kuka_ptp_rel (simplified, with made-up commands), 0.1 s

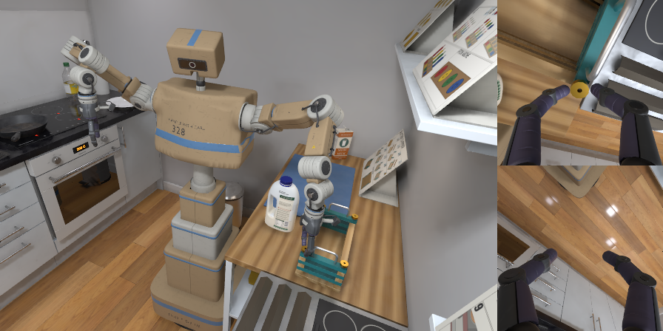R joints 151 46 -118 124 -84 42 123, 294 -312 331, 1 0 -100, 80 61 0, 62, tips 0 -40 146, 0 39 147. L joints -39 126 3 93 -46 24 -44, 339 550 131, 1 0 -100, 95 32 1, 28, tips 0 23 146, 0 -22 147. Torso joints 537. Base. Camera 1076 544 837, -83 -24 -50, -32 94 7

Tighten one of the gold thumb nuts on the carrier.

L: GRIP(27.7)
